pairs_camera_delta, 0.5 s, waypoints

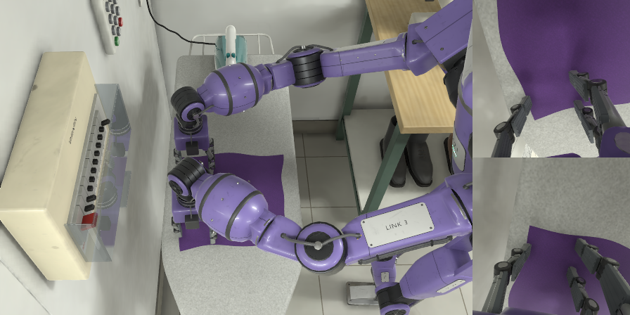R -118 13 1439, 1 59 81, 100 -7 4, 72. L -107 189 1311, 1 59 80, 100 -7 4, 72. Camera 2072, -1 -59 -81

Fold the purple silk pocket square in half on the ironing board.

R: position x=+0 y=+6 z=+8 rotation rx=+0.0 ry=-0.1 rz=+0.0 | L: position x=+0 y=+6 z=+8 rotation rx=+0.0 ry=+0.0 rz=+0.1
